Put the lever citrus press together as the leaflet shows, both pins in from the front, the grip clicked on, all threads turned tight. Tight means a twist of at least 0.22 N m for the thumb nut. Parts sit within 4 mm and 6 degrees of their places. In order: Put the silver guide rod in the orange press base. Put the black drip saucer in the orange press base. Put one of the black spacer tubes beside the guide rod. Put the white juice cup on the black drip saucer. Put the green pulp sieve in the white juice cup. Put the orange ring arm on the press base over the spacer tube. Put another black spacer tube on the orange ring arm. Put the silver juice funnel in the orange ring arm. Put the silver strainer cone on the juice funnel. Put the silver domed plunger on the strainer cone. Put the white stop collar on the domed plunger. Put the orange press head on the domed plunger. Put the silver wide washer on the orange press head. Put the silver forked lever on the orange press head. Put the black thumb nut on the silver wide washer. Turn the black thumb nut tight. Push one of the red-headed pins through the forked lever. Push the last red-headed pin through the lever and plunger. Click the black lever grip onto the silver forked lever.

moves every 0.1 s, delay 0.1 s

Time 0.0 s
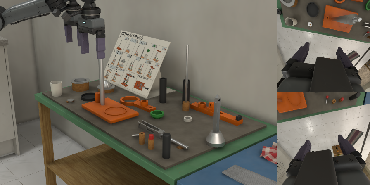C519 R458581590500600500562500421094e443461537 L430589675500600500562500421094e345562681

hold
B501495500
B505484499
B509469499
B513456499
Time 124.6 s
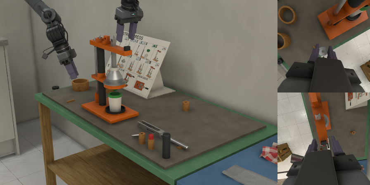C519 R487579641485597521580499561049e511493557 L425629691535594498492500400030e350522733

R535528458 L515448474500521500500e520477507
R532537462 L515448475500521501500e524477506
R527545469 L517448477500522501500e527477504
R523550474 L521448479500522501500e530476503
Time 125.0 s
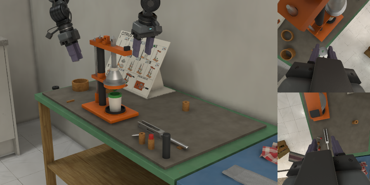C519 R503592622485597521579499561049e509497539 L431606680532594487460501408030e358512736

R520554476500500500500 L526449485500521501500e533472501
R519555477 L531451492499520501500e534471497
R519555479 L537455500499518500500e529474496
R518555479 L539463506500515500500e528477494
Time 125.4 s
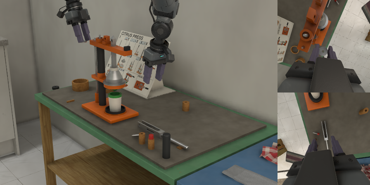C519 R512615611484596521579500561049e508506537 L442583673525594478433500426030e371500736

R518555479 L534477508500511500500
R517553481 L526491508500507500500
R510547489 L515502506500504500500
R503539497 L506507503
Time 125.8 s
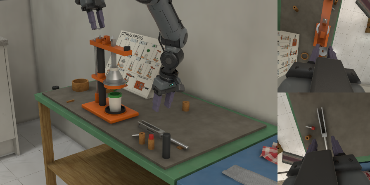C519 R521640602484596521579500561049e506518542 L457572676520594473421500439030e381494734

R499527501 L501507501
R499516502e496509512 L500505500
R500508502 L500503500
R500505502
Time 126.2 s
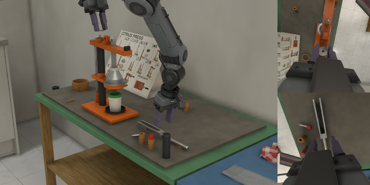C519 R521652601484596521579500561049e503527548 L458575677520594473420500440030e383495733

R499503501 L500501500
hold
R500500500
hold
